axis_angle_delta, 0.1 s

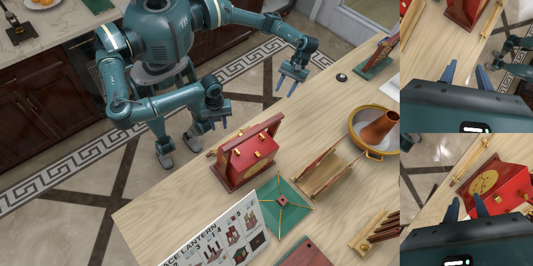R 467 -4 212, 20 8 -98, 47 86 17, 34. L 467 335 199, 16 -43 -89, -94 -34 0, 45. Base. Camera 887 -358 1064, -44 27 -86, 54 84 -1

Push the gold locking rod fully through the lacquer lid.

right position: -0.7 -1.1 -2.0; rotation: 0.38 0.45 -0.81 9.3
left position: 0.0 0.0 0.0
base: 0.0 0.0 0.0
